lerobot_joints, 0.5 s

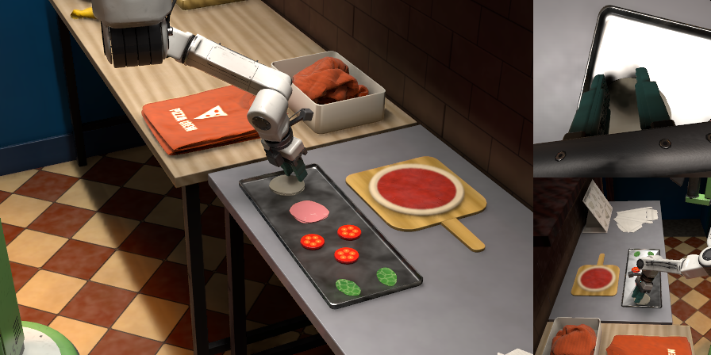R joints -101 73 119 106 -37 -59 107, 637 323 29, 30 32 -90, 72 -69 0, 30. Torso joints 520. Base. Camera 566 -1520 1128, 0 86 -52, 100 -1 -1
{"j1.pos": -101.0, "j2.pos": 72.8, "j3.pos": 119.0, "j4.pos": 106.1, "j5.pos": -36.8, "j6.pos": -58.6, "j7.pos": 106.8, "grip.pos": 31, "t1.pos": 519.6, "forward.pos": 0.0, "left.pos": 0.0, "turn_left.pos": 0.0}

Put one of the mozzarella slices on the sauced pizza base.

{"j1.pos": -100.7, "j2.pos": 72.4, "j3.pos": 119.2, "j4.pos": 105.5, "j5.pos": -36.4, "j6.pos": -58.2, "j7.pos": 106.7, "grip.pos": 21, "t1.pos": 519.5, "forward.pos": 0.1, "left.pos": 0.1, "turn_left.pos": 0.0}
